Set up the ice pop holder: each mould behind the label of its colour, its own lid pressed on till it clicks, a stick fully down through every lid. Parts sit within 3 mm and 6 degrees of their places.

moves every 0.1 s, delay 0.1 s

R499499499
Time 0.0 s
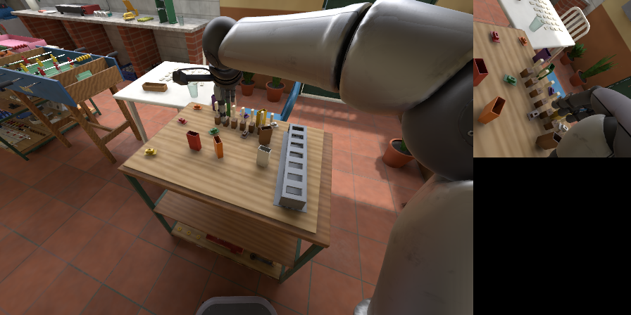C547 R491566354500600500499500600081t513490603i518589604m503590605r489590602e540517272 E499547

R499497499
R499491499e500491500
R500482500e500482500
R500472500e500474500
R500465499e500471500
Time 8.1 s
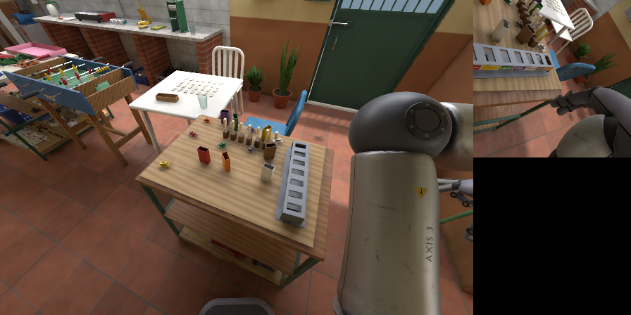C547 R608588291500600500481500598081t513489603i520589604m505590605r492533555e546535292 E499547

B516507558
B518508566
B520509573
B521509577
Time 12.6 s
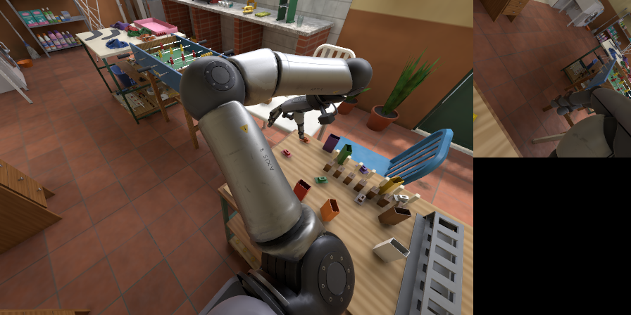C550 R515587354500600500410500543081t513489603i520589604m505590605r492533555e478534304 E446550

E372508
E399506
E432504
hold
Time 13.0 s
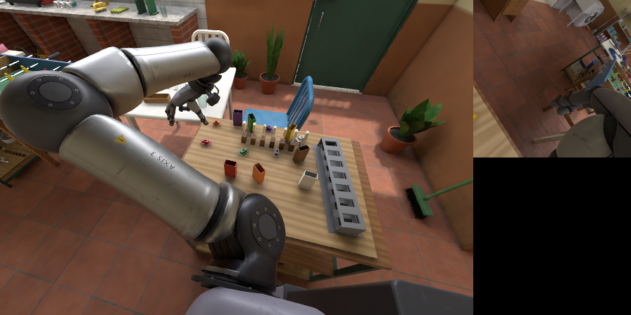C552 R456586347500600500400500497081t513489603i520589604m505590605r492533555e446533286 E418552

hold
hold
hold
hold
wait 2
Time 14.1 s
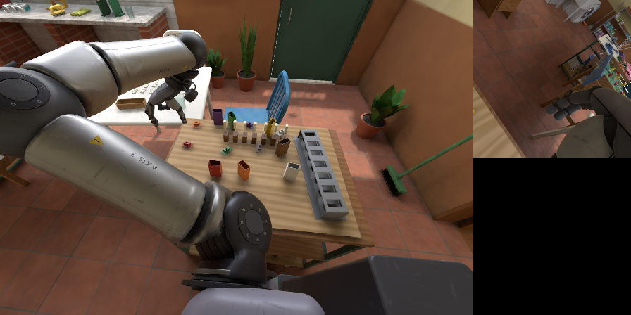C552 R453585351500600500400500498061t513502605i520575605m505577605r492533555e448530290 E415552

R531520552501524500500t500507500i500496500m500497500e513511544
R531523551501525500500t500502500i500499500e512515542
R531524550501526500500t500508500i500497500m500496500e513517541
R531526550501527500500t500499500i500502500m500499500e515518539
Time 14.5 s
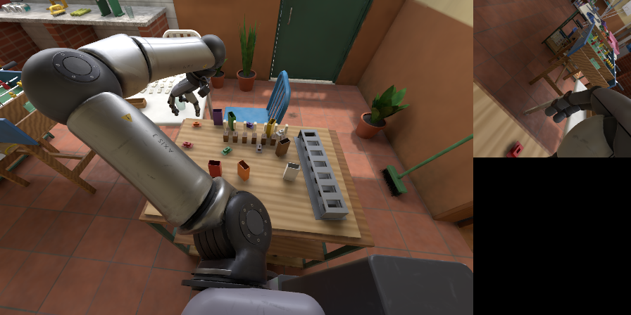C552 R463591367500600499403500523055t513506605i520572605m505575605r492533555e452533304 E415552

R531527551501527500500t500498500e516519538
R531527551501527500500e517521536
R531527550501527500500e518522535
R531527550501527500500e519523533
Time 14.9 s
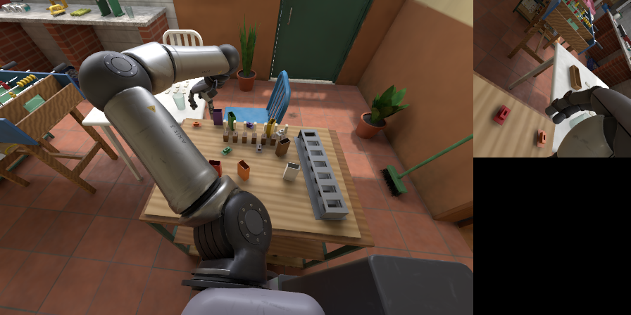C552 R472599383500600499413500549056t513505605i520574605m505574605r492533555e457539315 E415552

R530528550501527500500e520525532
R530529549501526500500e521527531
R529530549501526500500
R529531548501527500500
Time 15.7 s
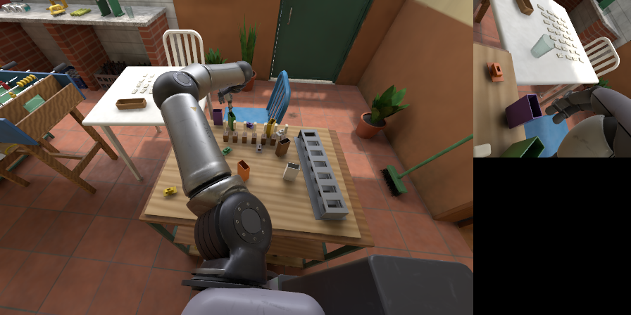C552 R490619414500600499451501587056t513505605i520574605m505574605r492533555e472557333 E415552

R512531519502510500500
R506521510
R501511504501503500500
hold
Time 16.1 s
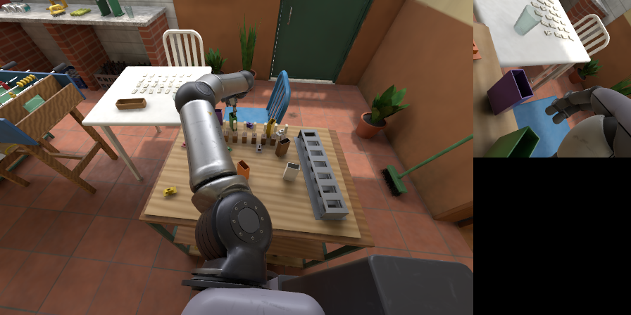C552 R494629420500600500461500592056t513505605i520574605m505574605r492533555e477562335 E415552

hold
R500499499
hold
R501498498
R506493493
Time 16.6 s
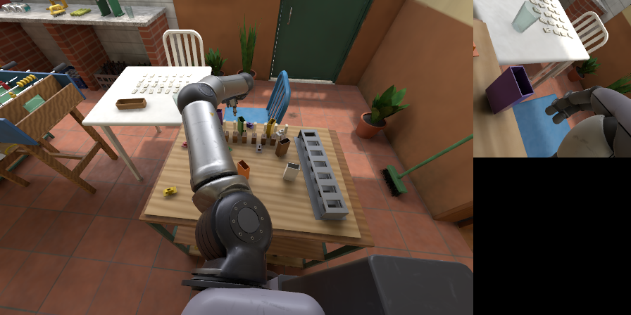C552 R494629421500600500462500592056t513505605i520574605m505574605r492533555e477562336 E415552

R514488487
R525488479e496492497
R532494474
R529504476
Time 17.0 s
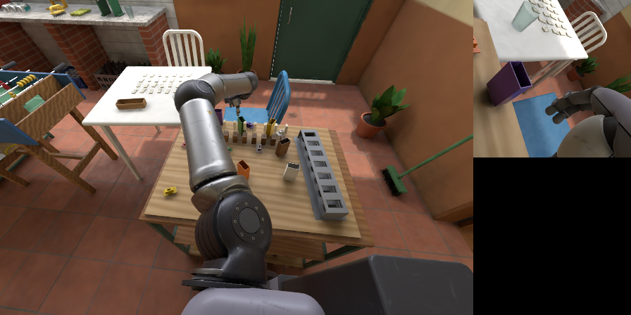C552 R501627416500600500462500592056t513505605i520574605m505574605r492533555e476560335 E415552

R521512482
R511512490
hold
hold
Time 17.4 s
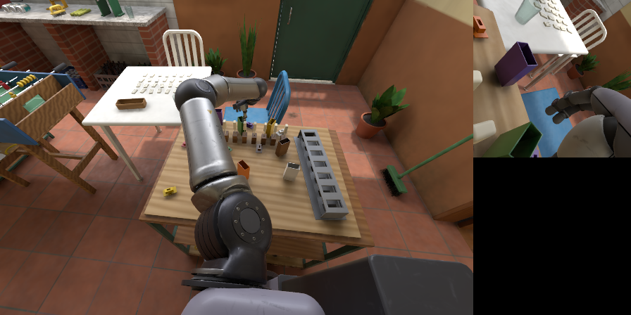C552 R506630412500600500461500592056t513505605i520574605m505574605r492533555e477559335 E415552

R500500498
hold
hold
R500509499
R500518500501500500500
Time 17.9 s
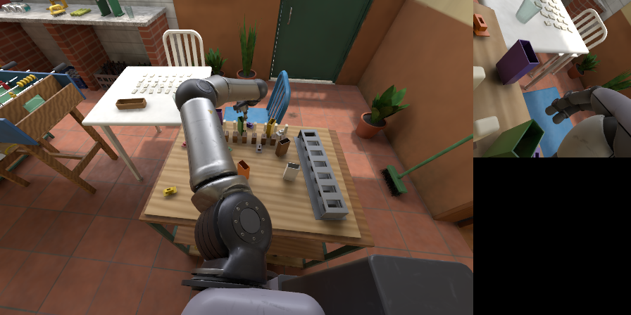C552 R506631411500600500462500592056t513505605i520574605m505574605r492533555e477560335 E415552

R501522500
R500520500t500503500i500496500m500496500
R500514499t500511500i500489500m500488500
R500509498t500511500i500489500m500488500
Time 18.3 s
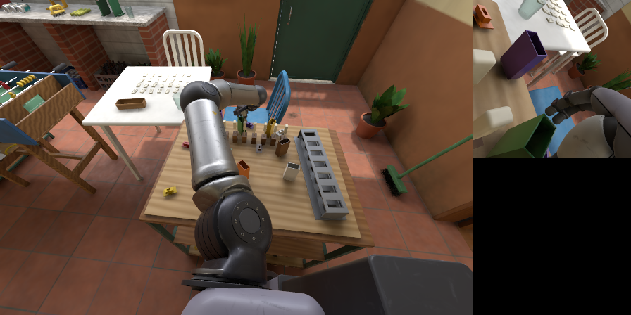C552 R506637412500600500462499592048t513509605i520569606m505569605r492533555e479562336 E415552

Rt500510500i500493500m500495500
R500503499t500501500i500499500
Rt501507499i500497499m500496498r500500499
Rt501513498i499494499m500493498r500500497
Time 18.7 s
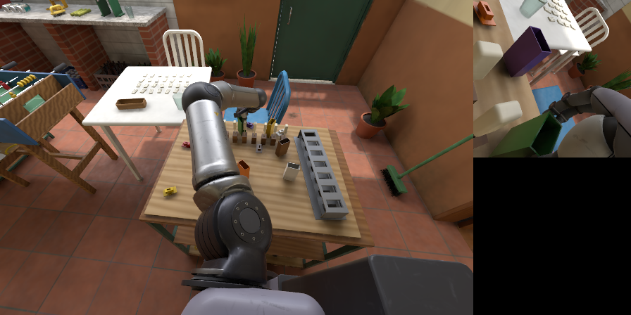C552 R506639412500600501462499592043t513510605i520566606m505565605r492533555e479562336 E415552

R499499499t501515498i499494499
R499497499t501516497i499492499m500492498r500500497
R499486499
R500472499r500500498
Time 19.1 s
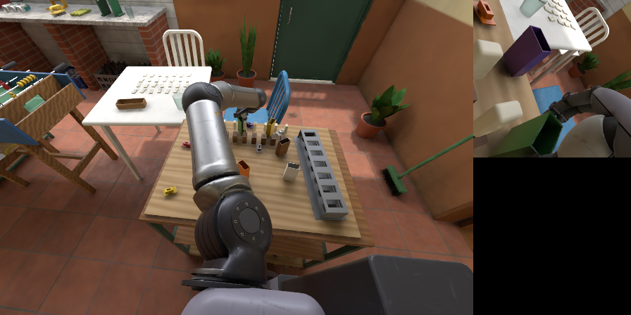C552 R506638412500600501462499592040t513512604i520565605m505565605r492534552e479562336 E415552

R500453498500503500500t500515498r500500498
R501440496500507500500
R504432494500512500500r500500498
R508431490500517500500e477480485
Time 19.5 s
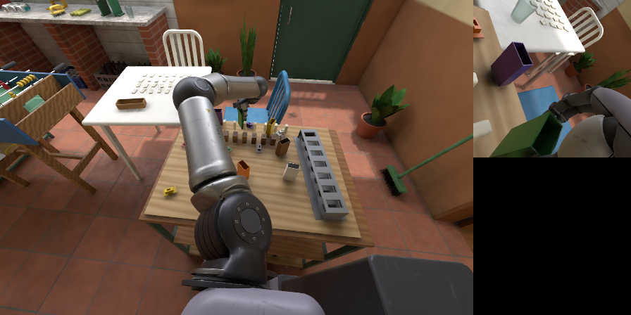C552 R507622411500600501467499594040t512512604i520565605m506565605r492534549e474556333 E415552

R514438485500521500500e477484485
R519448480500524500500r500501499
R525461474500526500500
R531473469500526500500
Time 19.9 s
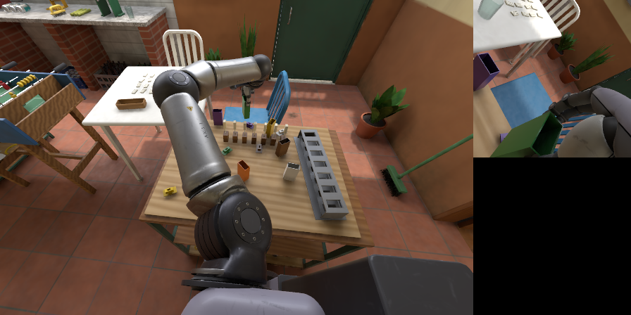C552 R512605406500600500490500600040t512512604i520564605m506565605r492534548e467551329 E415552

R535485466500526500500
R537494464500526500500t502515498r500501499
R538500463500526500500
R538503463500527500500
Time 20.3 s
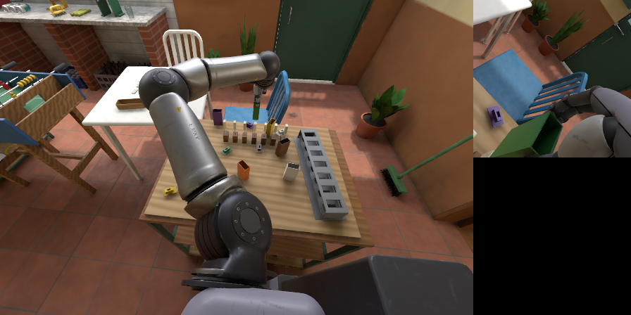C552 R523602396500600501518499598039t513512605i520564605m506564605r492535547e464550326 E415552

R538505462500527500500e495506499
R538505462500527500500e497508501
R538505462499526499500
R538505463499526499500
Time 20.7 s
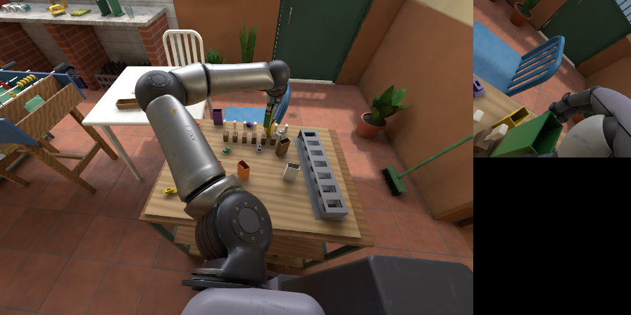C552 R535603384500600501546499589040t514512605i520565605m506564605r492535547e462551326 E415552

R538505463499526500500
R538505463500527500500t499515498i500493499m499493499r500501500
R538505462500527500500
R538505462500526500500
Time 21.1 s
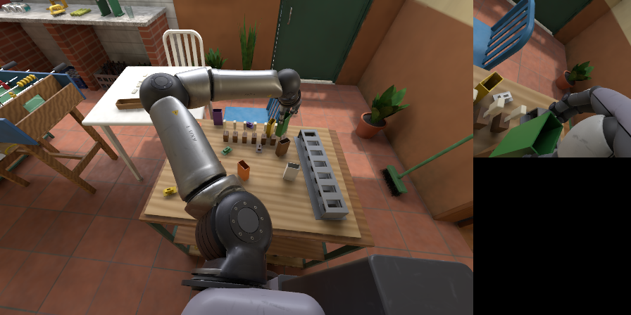C552 R547605373500600501569500573041t512512605i520565605m505565605r492536547e464553327 E415552

R538505462500526500500
R539505462500526500500
R538505463500526499500
R538505463500527500500t502515497
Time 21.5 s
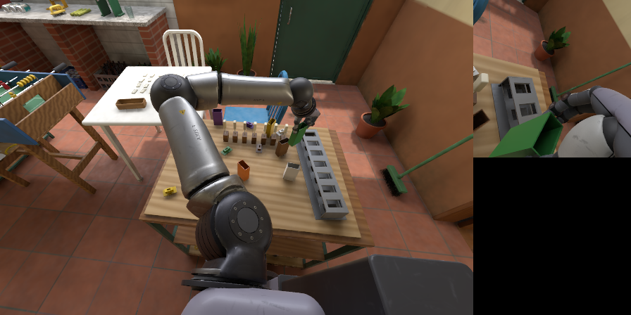C552 R559607362500600501586500551040t512512605i520564605m505565605r492536547e468555330 E415552

R538505463500527500500
R538506462500527500500
R540508461500526499500
R540512461500524499500
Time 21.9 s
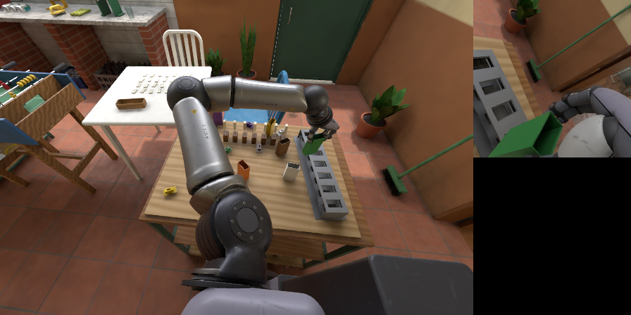C552 R571609350500600501597500524040t512512604i520565605m505565605r492536547e475558334 E415552

R538520462500522500500
R534527466500518500500
R524531476500513500500
R513529485499509500500
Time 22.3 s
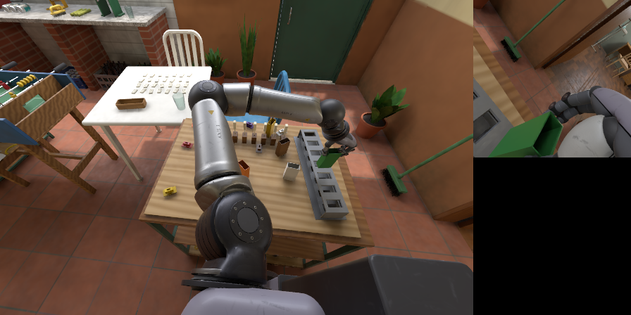C552 R582617340500600501600500503041t512511604i520565605m505565605r492536547e485562338 E415552

R505520493
R500511497
hold
R499501499
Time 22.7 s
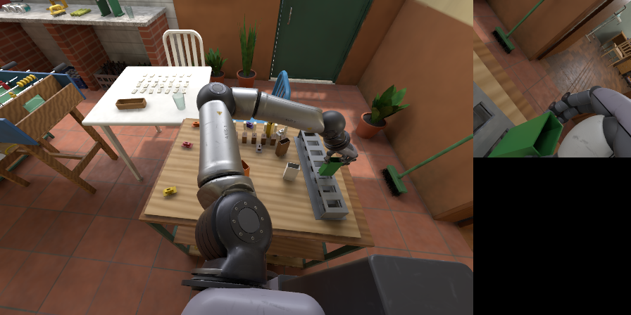C552 R583622338500600500600500499041t512511604i520565605m505565605r492536547e487563338 E415552

hold
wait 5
R498501500500500498500
R498504500499500496500
R498507500
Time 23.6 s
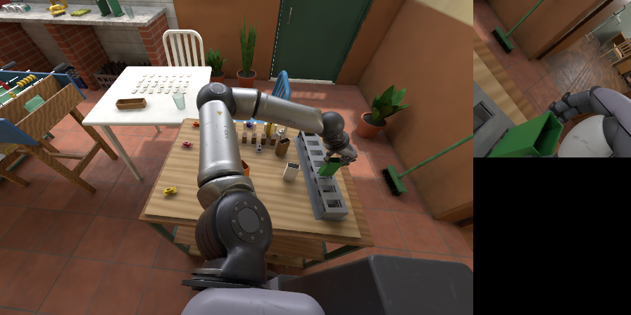C552 R583623339501600500600499499041t512511604i520565605m505565605r492536547e486563338 E415552

R498509499
R499514499
R499519499
R499525499t502515498
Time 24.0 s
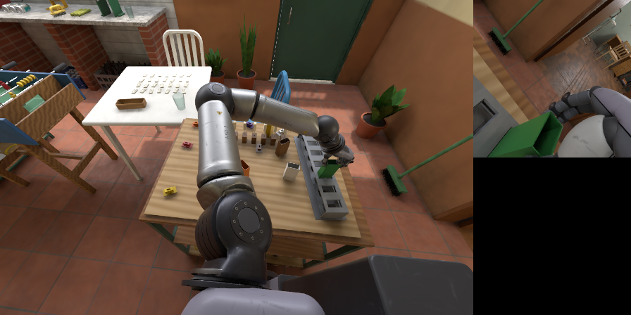C552 R583626339503600499600497499041t512511604i520565605m505565605r492536547e487564338 E415552

R499528499
R499526499
R499522499
R499516499
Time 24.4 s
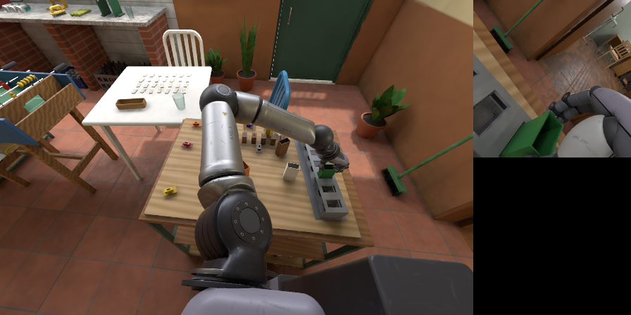C552 R583635339503600499600497499041t513511604i520565605m505565605r492536547e489565339 E415552

R499510499
hold
hold
hold
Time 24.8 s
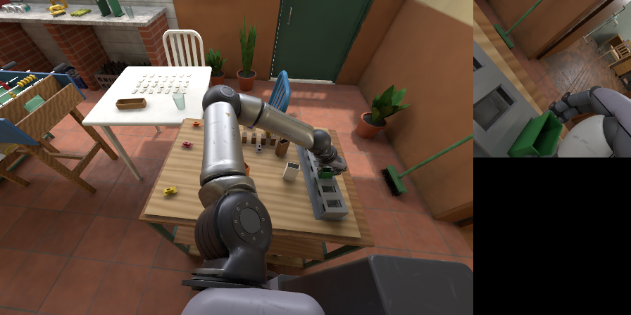C552 R583637339503600499600497499042t513511604i520565605m505565605r492536547e490565339 E415552

hold
Rt501508499i500496499m500496499
Rt500499500i500499500m500499500
Rt500498500i500501500m500501500
R498496500t500497500i500503500m500503500
R498486499t500497500i500504500m500504500
R496473500500501500500t500495500i500507500m500508500r500499502
R482464502500504500500t500497500m500506500r500498505
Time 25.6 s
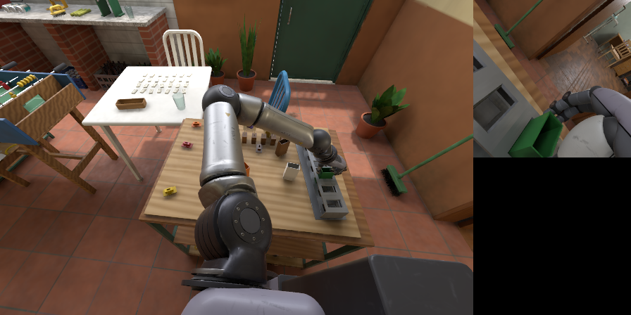C552 R583636339503600499600497499049t512507604i520569605m505569605r492536547e489565339 E415552

R464462506501509501500r500498506
R446469510501512501500r500499505
R435479511501515502500r500500503
R434492511501515501500r500500502
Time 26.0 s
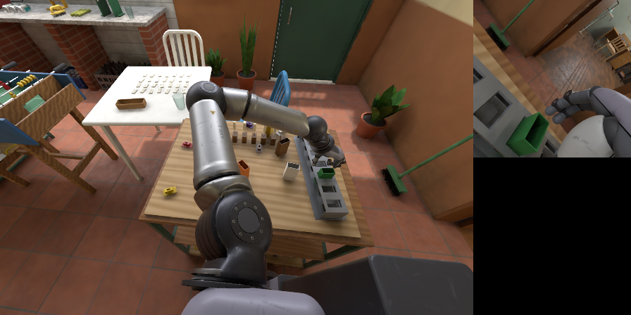C552 R572625341502600500600498490056t512505604i520574605m505574605r492534553e474560335 E415552

R440504510500514501500
R456515507500511501500
R472521504500507501500r500500501
R486518501500504501500
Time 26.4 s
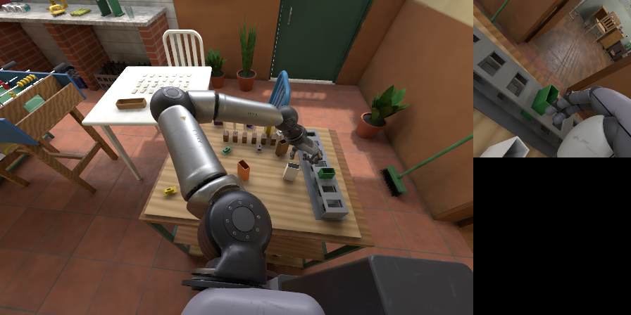C552 R555626345501600501597499476057t512505604i520574605m505574605r492534555e462562329 E415552

hold
hold
hold
hold
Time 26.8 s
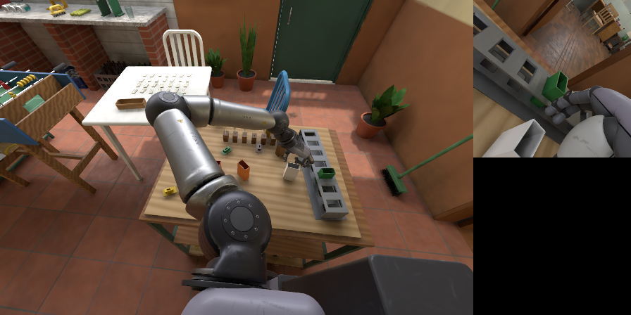C552 R553630345500600500597500474057t512505604i520574605m505574605r492534556e461563329 E415552

R500509499
R500518499
R500522499e506510505
R500520500t500506500i500496500m500496500e504508504
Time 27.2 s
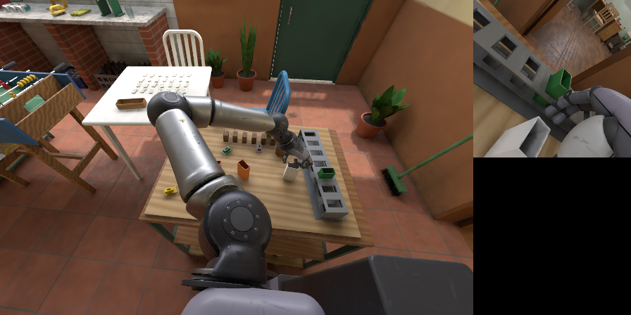C552 R553634345500600500597500474057t512505604i520574605m505574605r492534556e462564330 E415552

R500515499t500513500i500488500m500488500e503506503
R500509499t500513500i500488500m500488500
R500505499t500503500i500499500m500499499
Rt501507500i499500500m500500499r500500498
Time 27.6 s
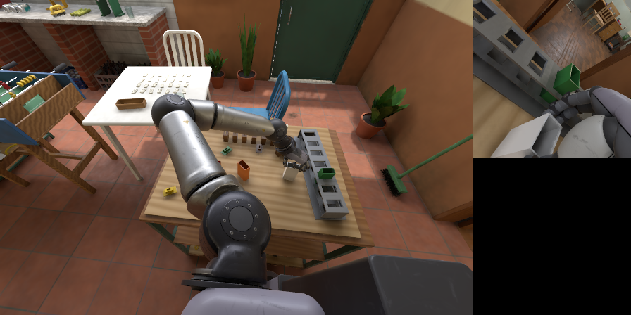C552 R553638345500600501597500474043t512511605i520566606m505567606r492534556e463566331 E415552

Rt501513498i499497499m500497498
Rt501514498i499494499m500494499r500500497
Rt501514498i500491499m500492499
R500497499r500500498
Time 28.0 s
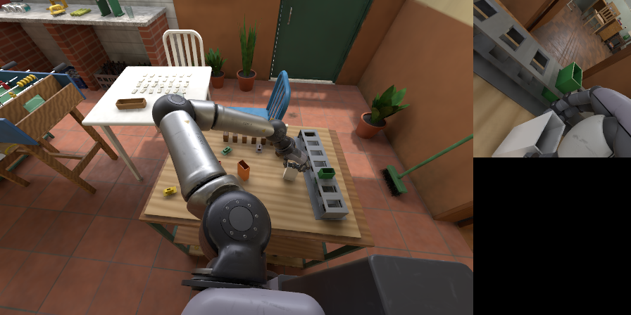C552 R553639345500600500597500474041t513514604i520567605m505567605r492534553e463566330 E415552

R500488500r500500498
R503476502500499500500t501514498r500500498
R513465509500496500500
R526458518500493500500r500500498
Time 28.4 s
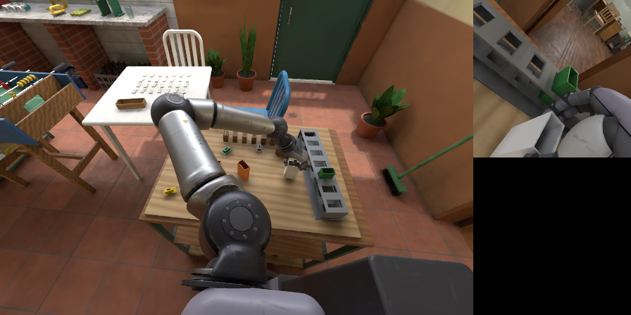C552 R554633346500600500597500475040t513513605i520566605m505566605r492534550e463564330 E415552

R538458526500490500500
R546462531500489500500
R550467535500488500500r500501498
R552473536500488500500
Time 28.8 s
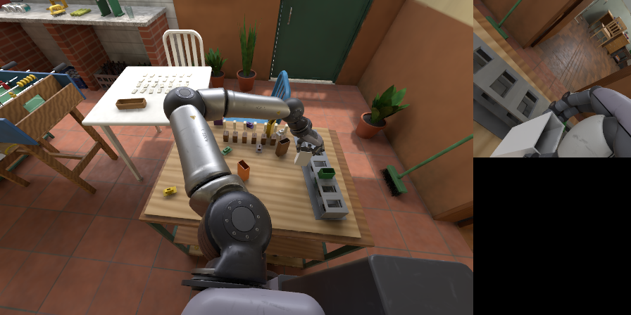C552 R567621355500600500599500486040t513514605i520566605m505566605r492534549e473563335 E415552

R549483534500489500500
R544495530500490499500
R532507521501493499500r500501499
R519514513501495499500
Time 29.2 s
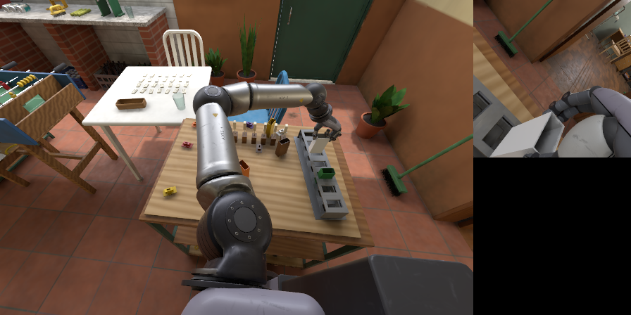C552 R581618365500600499600500497039t513514605i520566605m505566605r492535547e487566339 E415552

R508513506
R502508502
hold
hold
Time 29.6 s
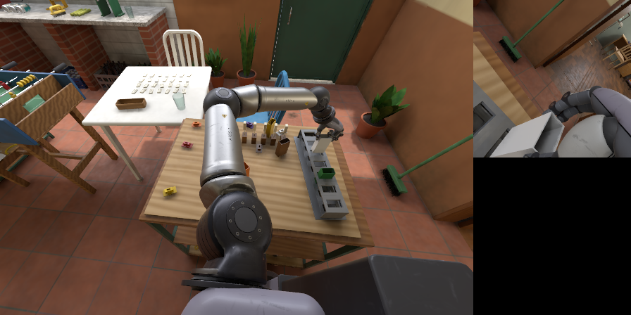C552 R583622367500600500600500499039t513514605i520565605m505566605r492536546e490567339 E415552

hold
hold
R499502499499501500500
R499505499
R499508499498501500500
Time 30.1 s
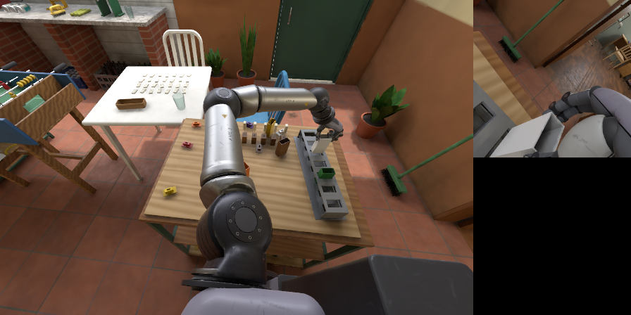C552 R583623367500600500600500498038t513515605i520565605m505566605r492536546e490567339 E415552

R499510499499501500500
R499514499
R499519499
R499525499
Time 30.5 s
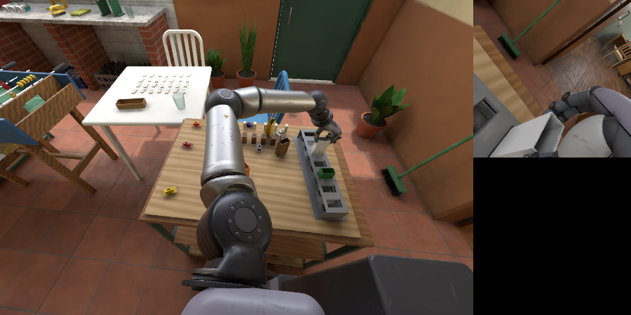C552 R583627367500600498600500498038t513515605i520565605m505566605r492536546e491568339 E415552

R499527499
R499526499
R499521499
R499515499
